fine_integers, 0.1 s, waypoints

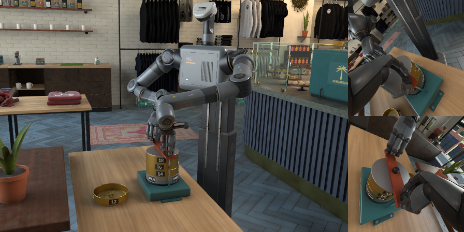R 387 -80 225, -1 0 -100, 98 20 -1, 22, tips 15 27 123, 25 66 125, 6 67 125, -14 60 121. L 507 93 225, 0 -1 -100, 85 53 0, 22, tips 16 -28 123, 25 -65 124, 6 -68 125, -14 -61 121. Base. Camera 1703 960 746, -79 -56 -23, -58 81 2
38685,-7951,22457,-19788,-24302,32,2247,1530,2734,12336,2524,6600,12473,560,6662,12517,-1375,6015,12090,50729,9289,22475,15157,27482,-107,2220,1632,-2758,12306,2515,-6479,12387,560,-6776,12478,-1380,-6082,12139,0,0,0

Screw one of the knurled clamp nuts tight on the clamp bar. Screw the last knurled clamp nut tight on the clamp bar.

38774,-7931,22524,-27206,-15719,-56,876,2080,5880,11131,2328,4746,11862,560,5407,12078,-1392,5896,12087,50696,9350,22564,23137,21295,9,714,1971,-5683,11104,2435,-4905,11821,560,-5573,12068,-1395,-6044,12139,-6,0,2
